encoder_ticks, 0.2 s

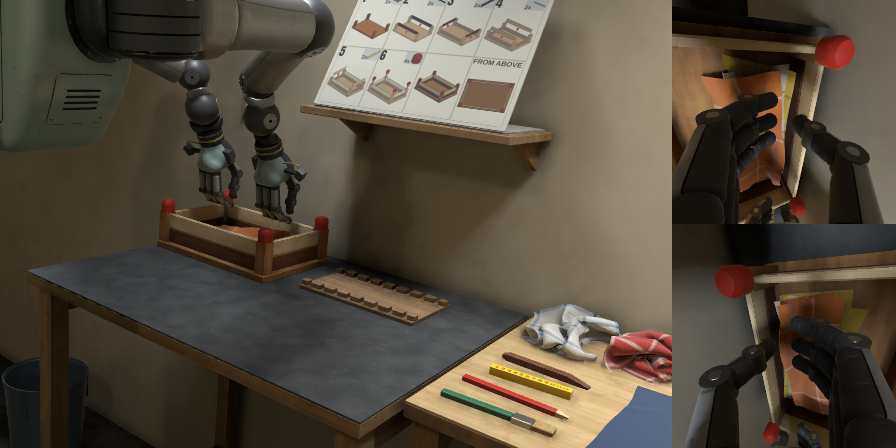R joints 95 6 -119 67 -59 -8 -17, 705 -61 122, 39 -7 -92, -90 15 -40, 14, tips 0 -17 145, 23 15 147, 0 15 147, -23 15 147. L joints 94 17 -118 69 -49 -5 -44, 733 118 122, 40 -6 -91, 90 -15 41, 14, tips 0 17 145, 23 -15 146, 0 -15 147, -23 -15 147. Torso joints 790. Base. Camera -617 -862 480, 87 44 -24, 47 -88 9
3124,2117,698,2814,1379,1956,1857,14,0,-17,145,23,15,147,0,15,147,-23,15,147,3120,2245,705,2836,1488,1996,1545,14,0,17,145,23,-15,146,0,-15,147,-23,-15,147,790,0,0,2048

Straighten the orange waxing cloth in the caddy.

3110,2106,698,2786,1381,1977,1844,15,0,-18,145,23,14,147,0,15,147,-23,14,147,3106,2226,704,2799,1478,2024,1536,14,0,16,145,23,-15,146,0,-15,147,-23,-15,147,790,0,0,2048
